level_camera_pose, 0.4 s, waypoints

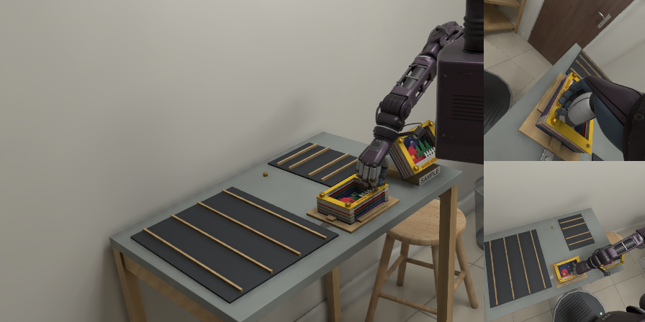R 268 769 1434, 0 100 0, -74 0 -67, 10, tips 14 32 103, 18 55 105, 3 55 105, -11 56 102, -23 57 92. Base. Camera 834, -5 42 91, 99 11 0
R567692608500600500426500433010t500500500i500500500m500500500r500500500l500500500 B500500500

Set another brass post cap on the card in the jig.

R567693609500600500425500434030t496480503i500501500l500501500 B500501500
